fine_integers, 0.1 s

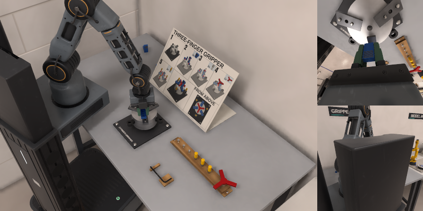R 196 -282 134, 0 -1 -100, 70 -71 1, 22. Base. Camera -525 -938 1162, 55 43 -72, 61 -79 -1
19630,-28236,13365,28982,11947,2,2175,0,0,0

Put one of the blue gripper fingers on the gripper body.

19688,-28420,13061,28995,11925,10,150,-2,0,1
